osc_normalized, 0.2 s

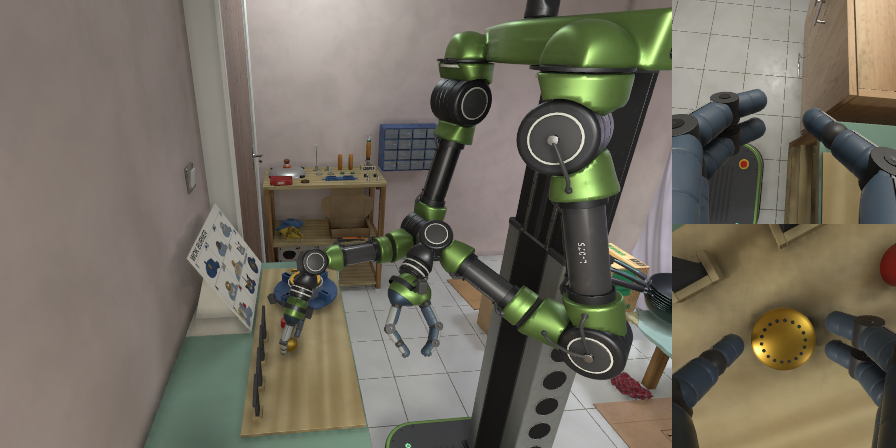R 558 -62 37, 20 -7 -98, -35 -94 0, 59, tips 0 -38 145, 12 37 146, -12 38 147. L 293 220 231, 0 67 -74, 100 0 0, 26, tips 0 22 145, 12 -21 146, -12 -21 146. Base. Camera 519 831 784, -9 -91 -40, -99 10 0

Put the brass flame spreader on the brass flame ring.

[0.001, -0.001, -0.017, 0.000, 0.000, 0.000, 0.21, 0.000, 0.025, 0.000, 0.000, -0.024, 0.000, 0.000, -0.024, 0.000, 0.000, 0.000, 0.000, 0.000, 0.000, 0.000, 0.59, 0.000, 0.000, 0.000, 0.000, 0.000, 0.000, 0.000, 0.000, 0.000, 0.000, 0.000, 0.000]
